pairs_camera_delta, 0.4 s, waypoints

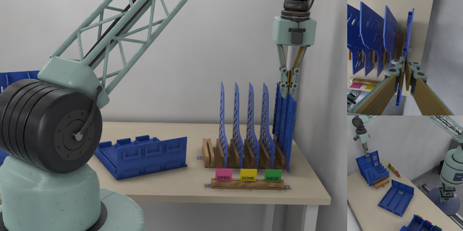R 375 -79 1622, -3 94 33, 100 2 2, 2. Base. Camera 693, 3 -94 -33

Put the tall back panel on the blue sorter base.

position x=+4 y=-131 z=-46 grip=-2 | base forward=+0 left=+0 turn_left=+0.0
